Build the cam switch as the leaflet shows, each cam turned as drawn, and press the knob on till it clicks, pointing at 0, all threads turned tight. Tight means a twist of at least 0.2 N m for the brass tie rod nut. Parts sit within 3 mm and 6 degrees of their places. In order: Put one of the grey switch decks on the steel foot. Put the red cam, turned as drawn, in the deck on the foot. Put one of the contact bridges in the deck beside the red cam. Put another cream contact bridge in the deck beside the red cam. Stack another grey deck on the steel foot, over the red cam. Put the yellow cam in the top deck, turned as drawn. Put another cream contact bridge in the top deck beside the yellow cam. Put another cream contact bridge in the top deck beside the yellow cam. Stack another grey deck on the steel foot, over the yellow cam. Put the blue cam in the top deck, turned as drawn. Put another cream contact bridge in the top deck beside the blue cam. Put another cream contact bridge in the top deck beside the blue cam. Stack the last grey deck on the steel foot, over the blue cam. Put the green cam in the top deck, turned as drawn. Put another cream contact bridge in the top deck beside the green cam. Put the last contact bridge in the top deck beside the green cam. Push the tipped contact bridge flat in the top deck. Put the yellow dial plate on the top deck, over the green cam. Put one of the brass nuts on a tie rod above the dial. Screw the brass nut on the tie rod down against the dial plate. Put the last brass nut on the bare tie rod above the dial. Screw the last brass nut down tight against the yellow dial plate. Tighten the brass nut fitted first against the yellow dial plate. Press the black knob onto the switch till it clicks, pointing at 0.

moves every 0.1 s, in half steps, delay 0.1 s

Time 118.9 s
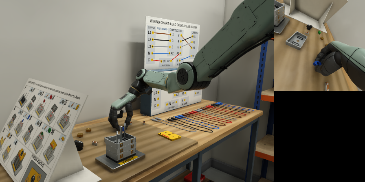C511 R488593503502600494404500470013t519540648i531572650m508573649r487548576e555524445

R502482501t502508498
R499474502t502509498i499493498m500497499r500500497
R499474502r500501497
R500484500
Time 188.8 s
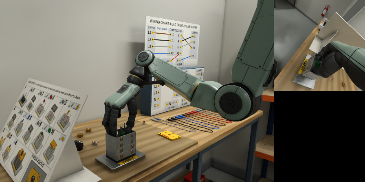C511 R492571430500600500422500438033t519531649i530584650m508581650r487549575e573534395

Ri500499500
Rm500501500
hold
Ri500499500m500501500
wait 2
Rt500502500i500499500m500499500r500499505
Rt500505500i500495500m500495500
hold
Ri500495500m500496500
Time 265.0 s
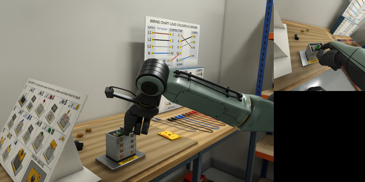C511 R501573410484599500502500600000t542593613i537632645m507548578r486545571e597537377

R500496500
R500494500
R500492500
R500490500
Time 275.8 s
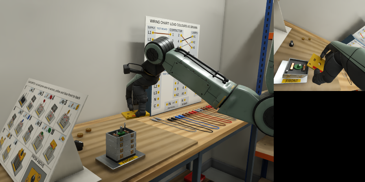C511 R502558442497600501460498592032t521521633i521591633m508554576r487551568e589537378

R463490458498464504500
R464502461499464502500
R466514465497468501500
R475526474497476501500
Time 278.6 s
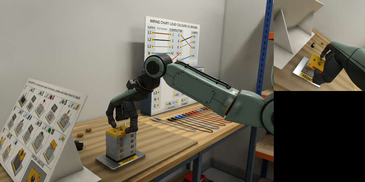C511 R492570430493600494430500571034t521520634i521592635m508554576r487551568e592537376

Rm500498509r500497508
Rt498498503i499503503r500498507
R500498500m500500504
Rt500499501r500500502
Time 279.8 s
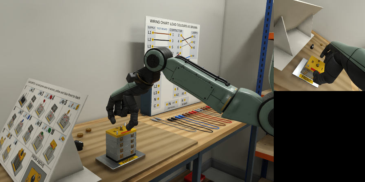C511 R491565430493600494430500571039t520516640i520596640m508552589r487549579e591537377

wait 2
Rt500499501i500502502m500500502
Rt501493505i502509507m499502516
Rt502483508i506519509m498514540
Rt498477507i506522507m499549555
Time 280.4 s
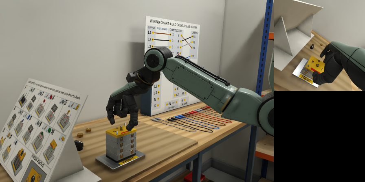C511 R491565430493600494430500571047t520511643i520603646m507552600r487549579e591537377

Rt498481503i507514503m501563541
Rt502489500i506506500m502557518
Rt501495499i505504499m502531502
Rm501513500
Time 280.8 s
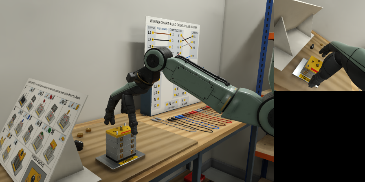C511 R491565430493600494430500571112t521489648i529622650m508619650r487549579e591537377

hold
Ri500501500
hold
hold
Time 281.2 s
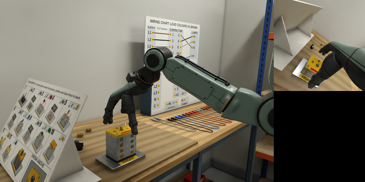C511 R491565430493600494430500571115t520487648i531626649m508626650r487549579e591537377

R500498500t499504501i500497501m500499500
R498482504t499507501i500494501m500496500
R492466512500498500500t500510501i500491501m500493500
R477462536501494498500t500511500i500490500m500490500
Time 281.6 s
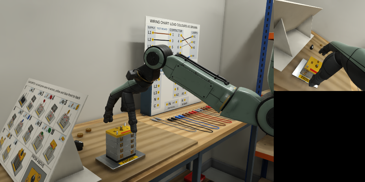C511 R491562431493600494430500571110t519493649i531620650m508623650r487549579e590537377

R463468560501490498500t500511500i500490500m500489500
R449488577501488498500t500510500i500490500m500489500
R446508584504488497500t500510500i500490500m500489500
R445522586504488497500t500511500i500490500m500489500
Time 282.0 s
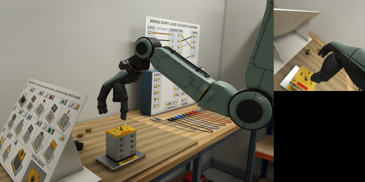C511 R482558444495600494424500565083t520506649i531607650m508610650r487549579e578536386

R446530584503488499500t500511500i500490500m500489500
R446534583504488500500t500509500i500490500m500489500
R448538584504488500500t500509500i500490500m500489500
R449540582504490500500t500508500i500489500m500489500
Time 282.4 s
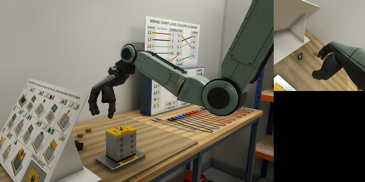C511 R470564463498600495418501558057t520519649i531594650m508596650r487549579e565532398

R448540579504490500500t500508500i500494500m500494500
R454536573504490500500t500502500i500495500m500495500
R456534568504490500500t500503500m500496500
R462534561504492500500t500505499i500495499m500496499
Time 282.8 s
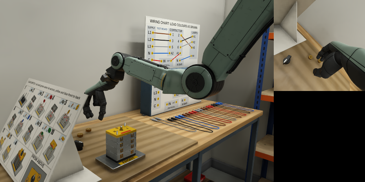C511 R460573480500600497414501551041t520526649i531585650m508587650r487549579e553523411

R464530553504492500500t500501500i500499500m500499500
R468530549504494502500t500501500m500499500
R473528540504494502500i500501500
R480528530
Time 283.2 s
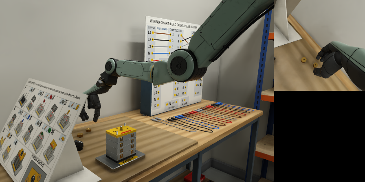C511 R451580493500600499411501545036t520528649i531584650m508584650r487549579e542510425

R486518518504498502500
R495508506
hold
R501500498500500500500
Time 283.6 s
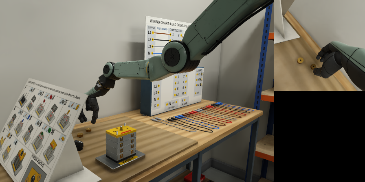C511 R449582495500600500410500544036t520529649i531583650m508584650r487549579e539507428

hold
hold
R500512500
R500528500
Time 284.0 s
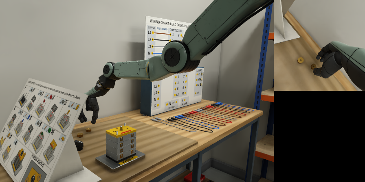C511 R450583495500600500410500544036t520529649i531583650m508584650r487549579e539507428

R500536500
R502536501
R502534501
R499526502
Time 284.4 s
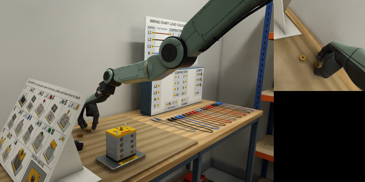C511 R450591495500600500410500544036t520529649i531584650m508584650r487549579e537504430

R500516500
hold
R501504498
Rt500503500i500498500m500498500
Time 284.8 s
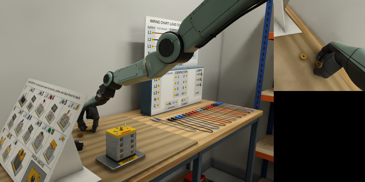C511 R450593495500600500410500544036t520529649i531584650m508583650r487549579e535500432

Rt500505500i500495500m500495500
hold
Rt500506500i500495500m500495500
Rt500507499i500495500m500495500
Rt500507499
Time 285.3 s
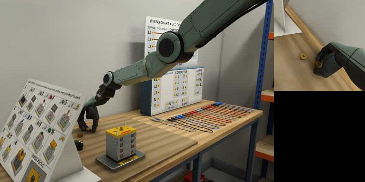C511 R450593495500600500410500544029t519530649i531578650m508578650r487549579e535500432

Rt500505499i500499500m501500500
Rt500507498i500498499m500499499
Rt501513497i499496498m500496498r500500497
Rt501518496i499493498m499493498r500500496
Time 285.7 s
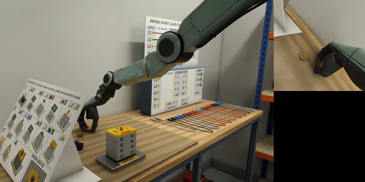C511 R450593495500600500410500544024t519532649i531575650m508576650r487549579e535500432

hold
Rr500500497
R500500500i499493498m500494498r500500497
R498492499t501514496r500500497
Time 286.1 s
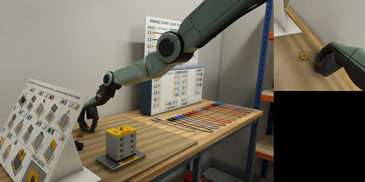C511 R450593495500600500410500544017t519537648i531574649m508573649r487549575e535501432

R500482500i499492498r500501497
R500474500r500501497
R502474501
R500484500r500501497
